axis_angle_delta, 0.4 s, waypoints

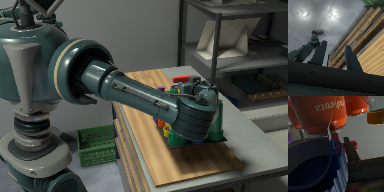R 489 -267 279, 57 78 -27, -81 59 0, 36. L 357 429 335, 0 0 -100, 97 -24 0, 41. Base. Camera -385 -810 763, 67 58 -46, 65 -76 -2

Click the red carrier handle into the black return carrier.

right position: -0.6 -0.8 1.8; rotation: 0.18 -0.98 -0.07 0.4
left position: 0.0 0.0 0.0
base: 0.0 0.0 0.0
